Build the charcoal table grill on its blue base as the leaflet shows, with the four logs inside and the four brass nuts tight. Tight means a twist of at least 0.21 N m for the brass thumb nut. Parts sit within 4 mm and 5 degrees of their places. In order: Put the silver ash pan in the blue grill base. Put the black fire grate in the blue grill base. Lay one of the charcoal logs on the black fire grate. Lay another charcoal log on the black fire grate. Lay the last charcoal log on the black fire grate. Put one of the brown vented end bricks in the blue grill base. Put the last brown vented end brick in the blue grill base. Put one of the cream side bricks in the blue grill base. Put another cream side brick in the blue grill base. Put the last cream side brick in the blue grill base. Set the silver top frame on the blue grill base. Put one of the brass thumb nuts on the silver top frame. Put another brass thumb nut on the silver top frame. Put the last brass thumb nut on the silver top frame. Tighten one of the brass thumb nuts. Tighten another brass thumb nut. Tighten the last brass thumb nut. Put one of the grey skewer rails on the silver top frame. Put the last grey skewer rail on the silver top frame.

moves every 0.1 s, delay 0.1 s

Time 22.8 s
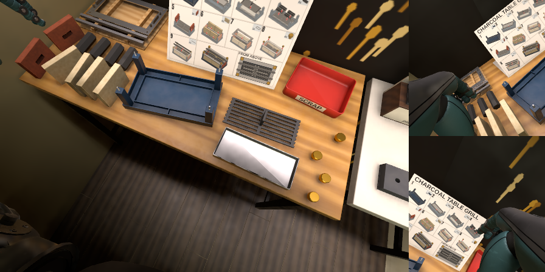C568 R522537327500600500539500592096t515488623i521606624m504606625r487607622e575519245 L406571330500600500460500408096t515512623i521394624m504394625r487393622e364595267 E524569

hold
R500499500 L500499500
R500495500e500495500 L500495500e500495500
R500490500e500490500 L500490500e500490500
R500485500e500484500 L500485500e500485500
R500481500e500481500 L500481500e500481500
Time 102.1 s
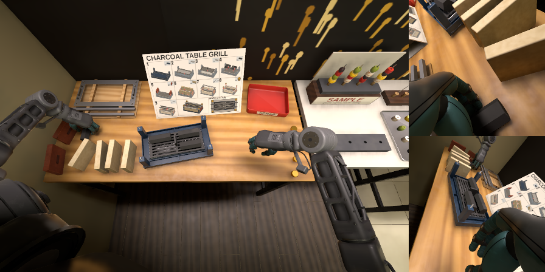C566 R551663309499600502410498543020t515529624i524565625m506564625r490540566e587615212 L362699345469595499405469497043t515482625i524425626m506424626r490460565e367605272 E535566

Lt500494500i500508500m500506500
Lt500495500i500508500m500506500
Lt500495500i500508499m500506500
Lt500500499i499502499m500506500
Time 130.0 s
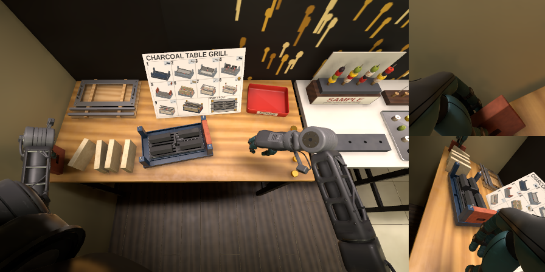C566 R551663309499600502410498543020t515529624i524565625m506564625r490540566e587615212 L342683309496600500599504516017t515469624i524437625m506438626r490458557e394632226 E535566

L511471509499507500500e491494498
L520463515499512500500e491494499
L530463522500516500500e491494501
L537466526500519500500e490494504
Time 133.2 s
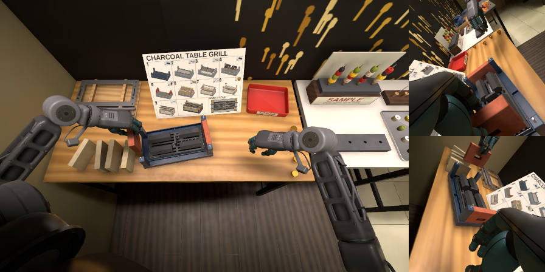C566 R551663309499600502410498543020t515529624i524565625m506564625r490540566e587615212 L436654322502600508402504480017t514469624i524437625m506437626r490457556e367611239 E535566

L500506500
hold
hold
hold
L500503500501500500500
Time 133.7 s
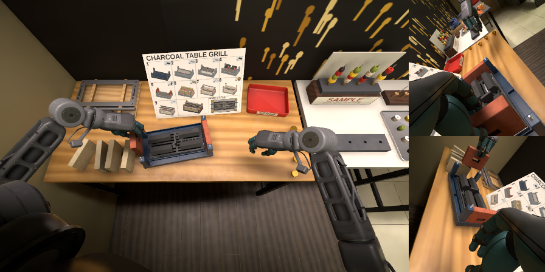C566 R550667308499600502410498543020t515529624i524565625m506564625r490540566e586619212 L435660321502600508402504481017t514469624i524437625m506437626r490457556e366615239 E535566

L501507499
L500508499
L500505499
L500503498
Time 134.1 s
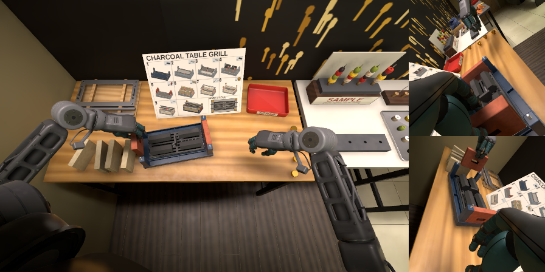C566 R551663309499600502410498543020t515529624i524565625m506564625r490540566e587615212 L436659322502600508402504481017t514469624i524437625m506437626r490457556e368612238 E535566

L501502496
L500504498
L500508501498500500500
L500514504497500499500
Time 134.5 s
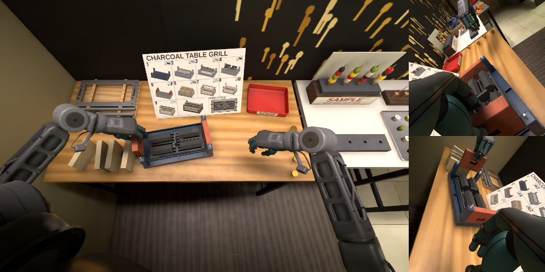C566 R550667308499600502410498543020t515529624i524565625m506564625r490540566e586619212 L435665320502600508402504481017t514469624i524437625m506437626r490457556e367616238 E535566

L500519505497500499500
L500524503497500500500
L500525502498500500500
L500521502
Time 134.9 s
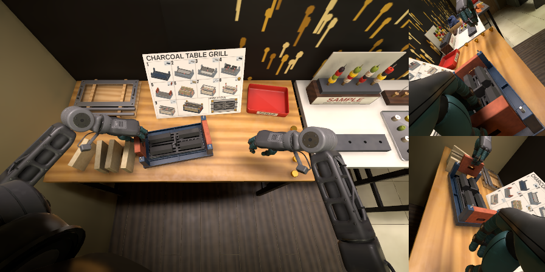C566 R551663309499600502410498543020t515529624i524565625m506564625r490540566e587615212 L436670322503600503402504481017t514469624i524437625m506437626r490457556e370615241 E535566

L500515501
L500509500500500500500
L500506500
L498503500
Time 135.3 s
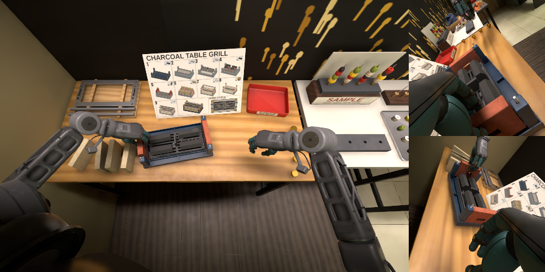C566 R550667308499600502410498543020t515529624i524565625m506564625r490540566e586619212 L435680321503600503402504481017t514469624i524437625m506437626r490457556e369619241 E535566

L497502500
L498504500
L499506500
L500507500
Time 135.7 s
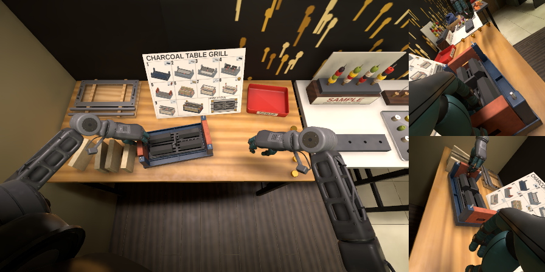C566 R550667308499600502410498543020t515529624i524565625m506564625r490540566e586619212 L435682321503600503402504481017t514469624i524437625m506437626r490457556e370620241 E535566

L501507500
hold
Li499509498m500511495
hold
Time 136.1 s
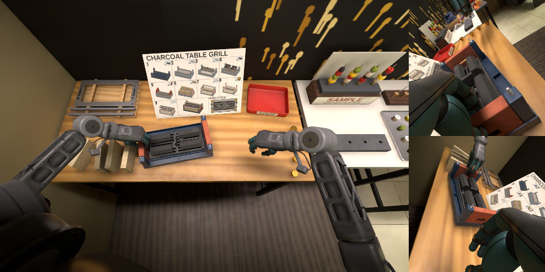C566 R551663309499600502410498543020t515529624i524565625m506564625r490540566e587615212 L436681322503600503402504481017t514469624i524437625m506437626r490457556e371617241 E535566

hold
L500500500t501485495i499507498m500509496
Lt500495499i500502499m500503499
Lt500501500i500499500m500499500
Lt500503500i500496500m499497500
Lt500504500i500495500m500495500
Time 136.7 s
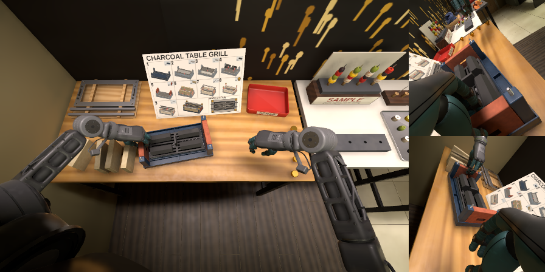C566 R550667308499600502410498543020t515529624i524565625m506564625r490540566e586619212 L435685321503600503402504481019t514471625i524437626m506437626r490457556e370620241 E535566

Lt500506500i500494500m500493500r500502504
Lt501504500m500496500r500501505
Lr500501506
Lr500501506
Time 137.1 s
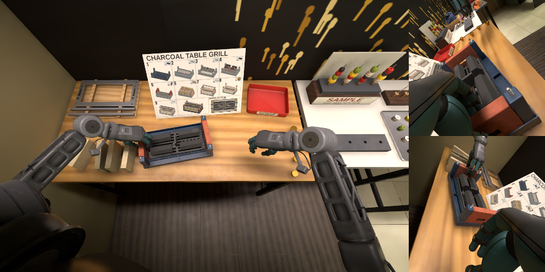C566 R550667308499600502410498543020t515529624i524565625m506564625r490540566e586619212 L435685321503600503402504481032t515477625i524430626m506430626r490458560e370620241 E535566

hold
Lr500501503
hold
L500498500
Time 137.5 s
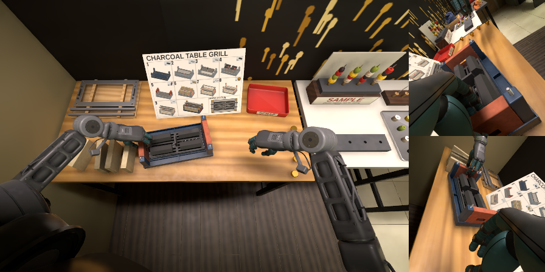C566 R550667308499600502410498543020t515529624i524565625m506564625r490540566e586619212 L435685321503600503402504481032t515477625i524430626m506430626r490460566e370620241 E535566

L500492500
L498484500t500499500
L489475497499501500500
L476471493499503500500
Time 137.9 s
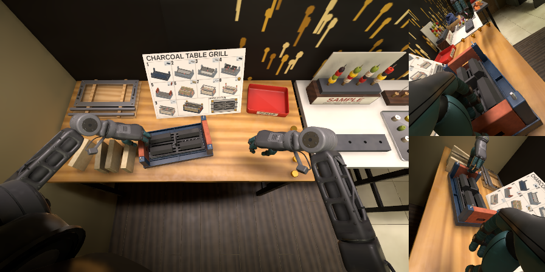C566 R550667308499600502410498543020t515529624i524565625m506564625r490540566e586619212 L433678321503600503402504481031t515476625i524430626m506430626r490460566e368618240 E535566

L461483489499506500500
L452499486499508500500e499494479
L449511484499508500500e506503479
L453515485499507500500e509507483
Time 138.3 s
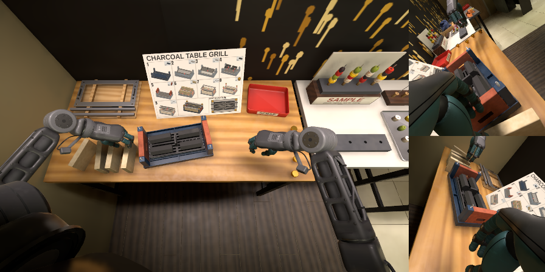C566 R551663309499600502410498543020t515529624i524565625m506564625r490540566e587615212 L416672316504600502401504491031t515476625i524430626m506430626r490460566e369611232 E535566

L464513489498505500500e510509490
L477508493499503500500e506506496
L490504497e502502499
L496502499
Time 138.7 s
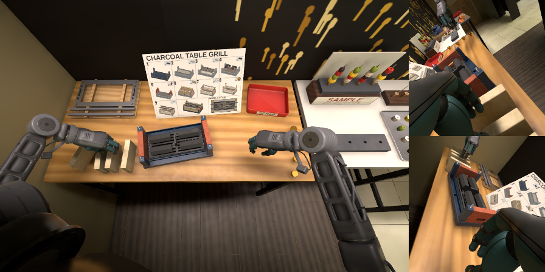C566 R551663309499600502410498543020t515529624i524565625m506564625r490540566e587615212 L405676312504600500400504496031t515476625i524430626m506430626r490460566e371614229 E535566

hold
hold
L501508500500501501500
L501517500
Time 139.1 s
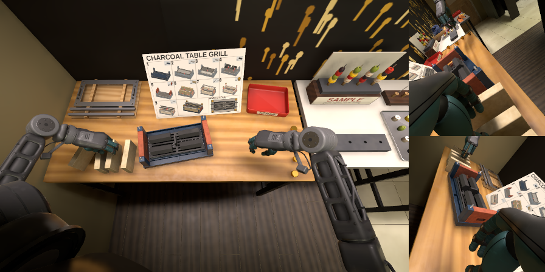C566 R551663309499600502410498543020t515529624i524565625m506564625r490540566e587615212 L405677313503600500400503496031t515476625i524430626m506430626r490460566e371614229 E535566

L501519500
L500516500
L500509500
hold
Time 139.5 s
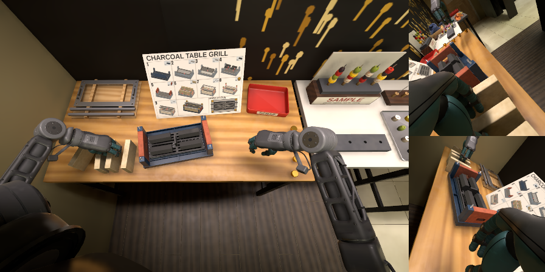C566 R551663309499600502410498543020t515529624i524565625m506564625r490540566e587615212 L405684313503600500400503497031t515476625i524430626m506430626r490460566e372616230 E535566

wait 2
Lt500495500i500506500m500506500
hold
Lt500499500i500506500m500506500
Li500507500m500506500
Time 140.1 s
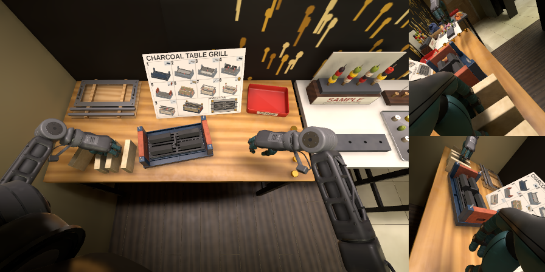C566 R551663309499600502410498543020t515529624i524565625m506564625r490540566e587615212 L405684312503600500400503497023t515473625i524435626m506435626r490460566e373616230 E535566

Lt500502500i500506500m500506500
Li500507499m500506499
Lt500497499i499502499m500502499
Lt501489498i499504499m500503498r500500499
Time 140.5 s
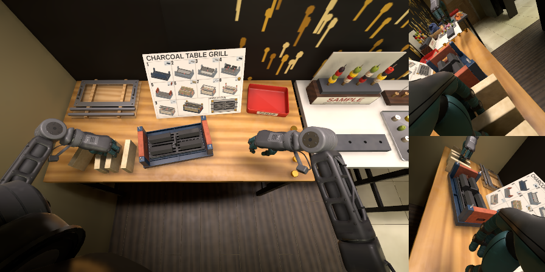C566 R551663309499600502410498543020t515529624i524565625m506564625r490540566e587615212 L405684312503600500400503497020t515476625i524441626m506441626r490460566e373616230 E535566

Lt501481495i498507498m500506497r500500497
Lt502477493i498511496m500510495
L500500500r500500497
Li498512496m499511496r500500497
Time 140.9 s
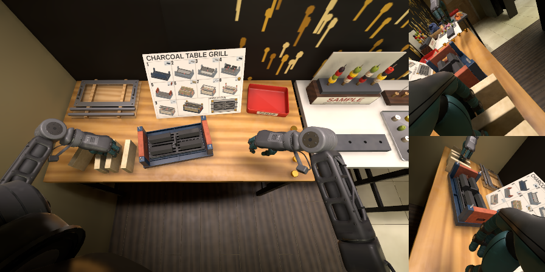C566 R551663309499600502410498543020t515529624i524565625m506564625r490540566e587615212 L405684312503600500400503497017t515473624i524441626m507441625r490460563e373616230 E535566

hold
Lr500500497
hold
L500499500i498511496m500510495r500499497
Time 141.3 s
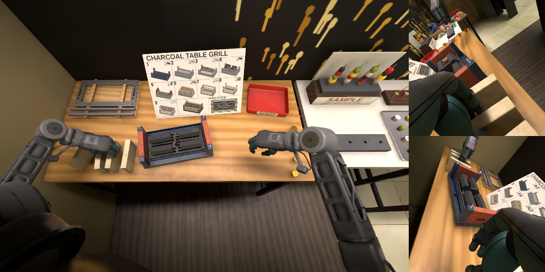C566 R551663309499600502410498543020t515529624i524565625m506564625r490540566e587615212 L405684312503600500400503497017t515473624i524442626m506441626r490460559e373616230 E535566

L500495500
L500490500
L500478501r500499499
L500464502
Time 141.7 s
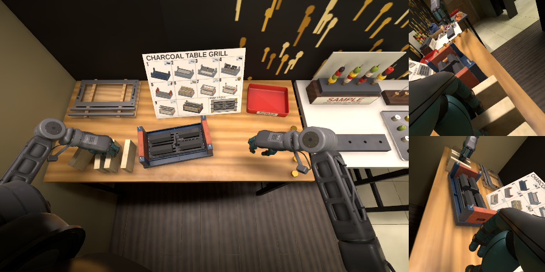C566 R551663309499600502410498543020t515529624i524565625m506564625r490540566e587615212 L405681312503600500400503497017t515473624i524442626m507441626r490459557e372615230 E535566

L505452503500497500500e500498495
L514448507499491500500r500499499e508508495
L526453512499484500500
L536462518500477500500
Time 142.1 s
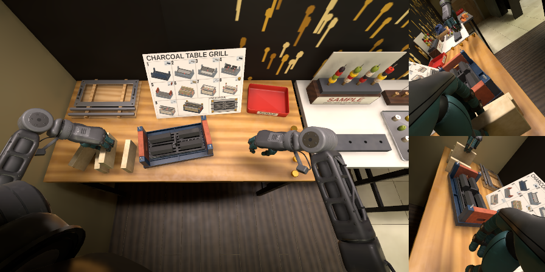C566 R551663309499600502410498543020t515529624i524565625m506564625r490540566e587615212 L409662314503600500401503488017t515473624i524442626m507441626r490458556e373616228 E535566

L544472521500472500500
L549480523500469500500
L550485524501468500500e518522513
L550489524501467500500e517522519
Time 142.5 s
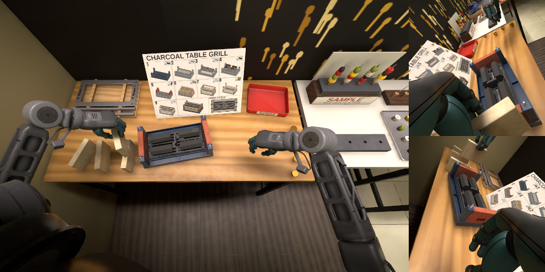C566 R551663309499600502410498543020t515529624i524565625m506564625r490540566e587615212 L427652323502600501414502449017t515473624i524442626m507441626r490457556e378622232 E535566

L551492524501467499500e520523526
L551494525501468499500e529527531
L551496525501468500500e541531535
L551497524500467500500
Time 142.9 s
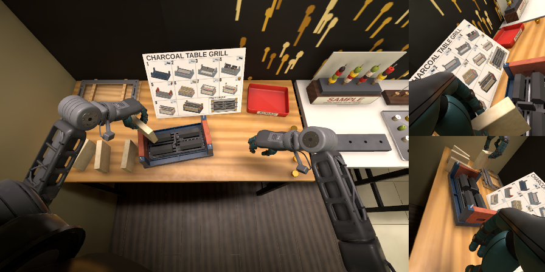C566 R551663309499600502410498543020t515529624i524565625m506564625r490540566e587615212 L446649332502600502441503419017t515473624i524442626m507441626r490457556e386630240 E535566

L551498524500467500500
L551499524501467500500
L550503524501469500500
L547508522500471500500e559509531
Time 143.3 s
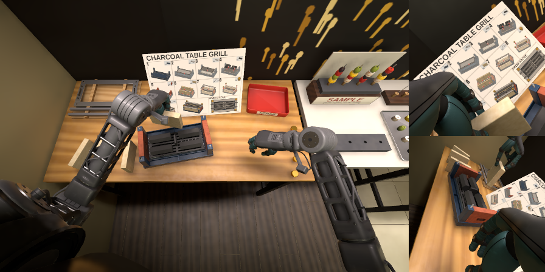C566 R551663309499600502410498543020t515529624i524565625m506564625r490540566e587615212 L470649344501600503491503400017t515473624i524442626m507441626r490457556e416643260 E535566

L537512517500477500500e539502526
L520515510501487501500e516499515
L507513504500495501500e503499504
L501506501500499500500
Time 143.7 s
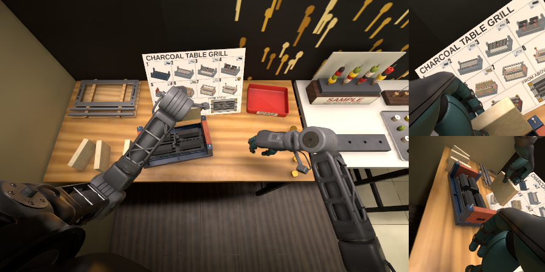C566 R551663309499600502410498543020t515529624i524565625m506564625r490540566e587615212 L483654350499600504518504402017t515473624i524442626m507441626r490457556e426643267 E535566

hold
L500499500
hold
L499501500
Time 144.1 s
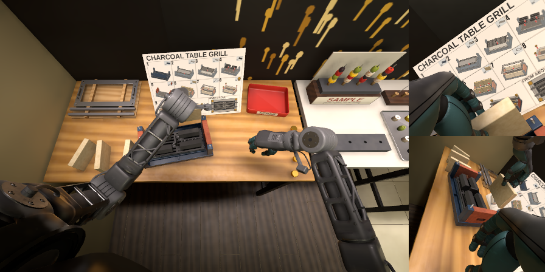C566 R551663309499600502410498543020t515529624i524565625m506564625r490540566e587615212 L483655350500600504519504402017t515473624i524442626m507441626r490457556e426643266 E535566

L496505500500499500500
L495510500
L497512500
L501514500
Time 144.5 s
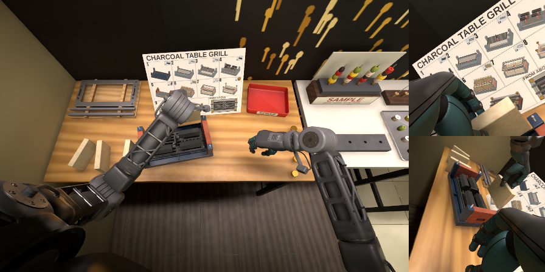C566 R551663309499600502410498543020t515529624i524565625m506564625r490540566e587615212 L482658350500600504520504402017t515473624i524442626m507441626r490457556e425644265 E535566

L503518500500500502500
L504523500t503478494m499511495
L504525500500500501500
L502523500500500501500
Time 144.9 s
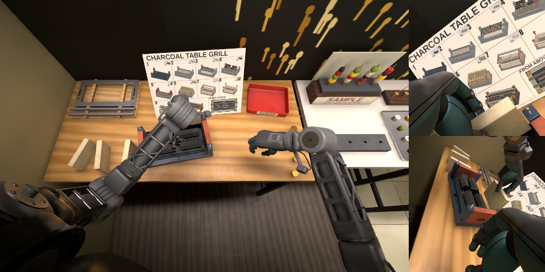C566 R551663309499600502410498543020t515529624i524565625m506564625r490540566e587615212 L483667350498600503519504402017t515473625i524442626m507441626r490457556e425644262 E535566

L501517500
L501511500
L501508500
L500505501
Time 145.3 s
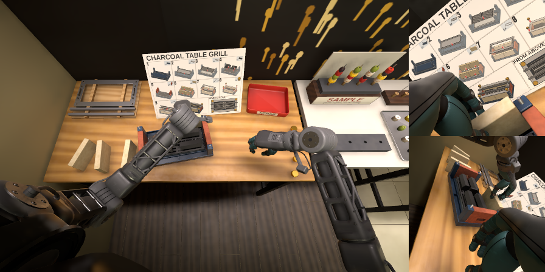C566 R551663309499600502410498543020t515529624i524565625m506564625r490540566e587615212 L483675349497600504519504402017t515473625i524442626m507441626r490457556e424644261 E535566

L500502503
L500502503
L500504502
L500507500
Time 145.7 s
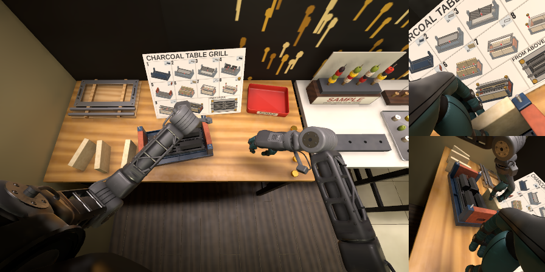C566 R551663309499600502410498543020t515529624i524565625m506564625r490540566e587615212 L483677350497600504519504402017t515473625i524442626m507441626r490457556e424644261 E535566

L500508499
L500505499e497500501
L500501500
hold
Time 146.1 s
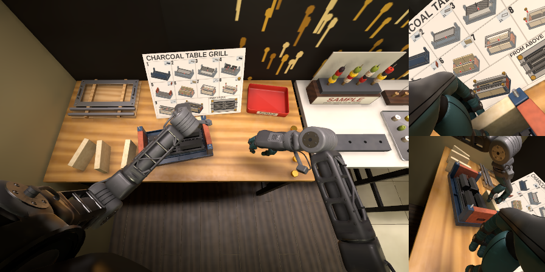C566 R551663309499600502410498543020t515529624i524565625m506564625r490540566e587615212 L483680350497600504519504402017t515473625i524442626m507441626r490457556e424644261 E535566

hold
L500500500t502483495i499508497m499508496
Lt501494499i500503499m500503499
L500500500t500501500i500499500m500499500
Lt500503500i499497500m500497500
Lt500505500i500495500m500495500
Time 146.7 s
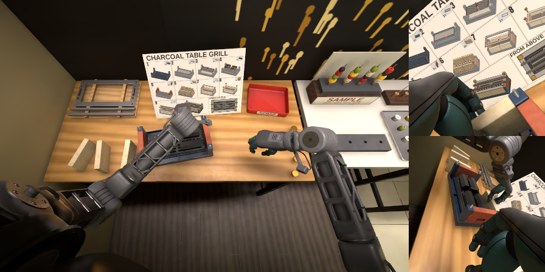C566 R551663309499600502410498543020t515529624i524565625m506564625r490540566e587615212 L483680350497600504519504402019t516474625i525441626m507440626r490457556e424644261 E535566

Lt500508499i499487499m500487499r500502504
Lt500503499i500490499m500490499r500503506
Lt500499500i499495500m499495500r500502508
Lt500497500m499500500
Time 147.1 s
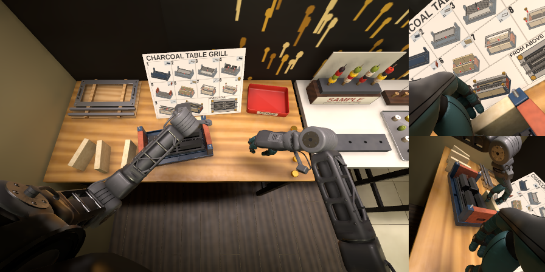C566 R551663309499600502410498543020t515529624i524565625m506564625r490540566e587615212 L483680350497600504519504402037t515481624i524430625m507429625r490459559e424644261 E535566

Lr500500504
L499499500
L498493500500499500500t499499500
L496486498500498500500
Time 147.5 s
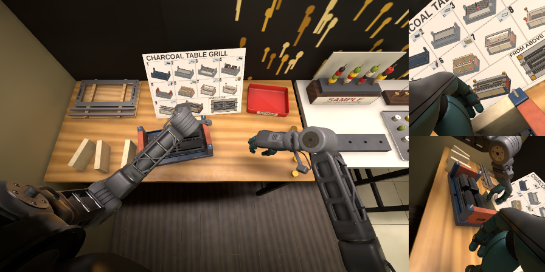C566 R551663309499600502410498543020t515529624i524565625m506564625r490540566e587615212 L483679350497600503520504402034t515478624i523429626m506429625r490460566e423644261 E535566

L486478494500493500500e493499500
L474475489500487500500e488499496
L465479486500483500500
L462487484499482500500e486499487
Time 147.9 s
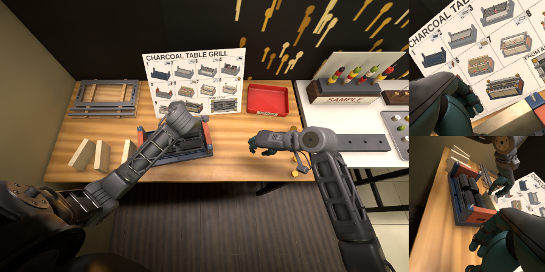C566 R551663309499600502410498543020t515529624i524565625m506564625r490540566e587615212 L475670347497600504532504405033t515477624i523429626m506429625r490460566e420644259 E535566

L461493483499481500500e484499486
L459496484500481500500
L460498483500481500500
L460499483500481500500
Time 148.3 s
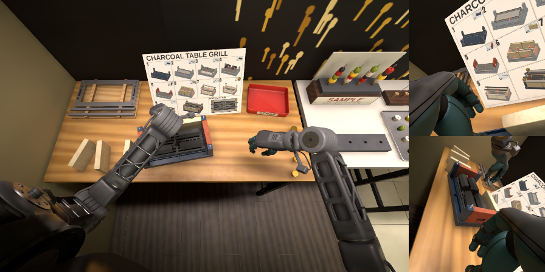C566 R551663309499600502410498543020t515529624i524565625m506564625r490540566e587615212 L458667340497600502557503418033t515477624i523429626m506429625r490460566e414644251 E535566

L460498484500481500500
L460498484500481501500
L461498483500481501500e495498483
L461499483500481500500e495497483
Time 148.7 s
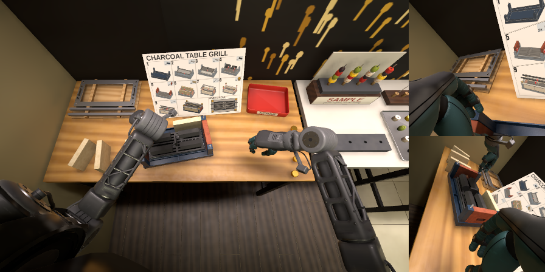C566 R551663309499600502410498543020t515529624i524565625m506564625r490540566e587615212 L441666333497600502577503437033t515477624i523429626m506429625r490460566e412643242 E535566

L460499483500481500500e497497483
L460498484500481500500e499497484
L460498484500481501500e500498485
L461498484500481501500e501498486
